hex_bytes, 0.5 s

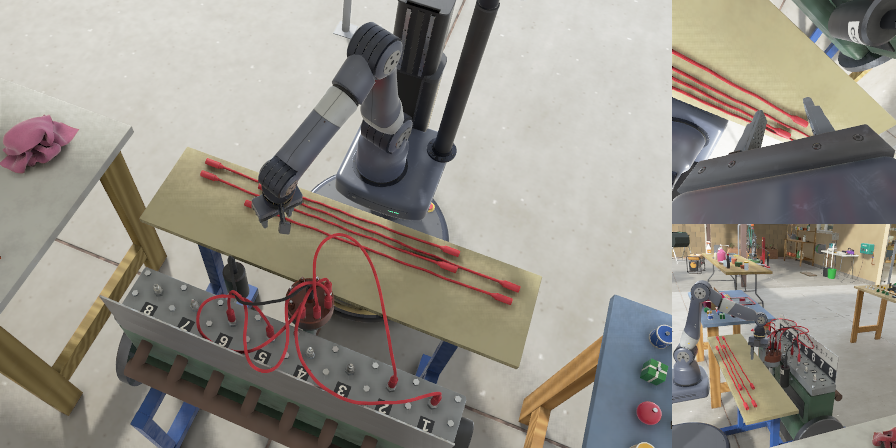R -95 1303 764, -7 99 14, -87 0 -50, 55. Base. Camera 1419, 4 87 50, 100 -4 0

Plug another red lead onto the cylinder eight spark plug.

6437F392F7184A65147EE800800800
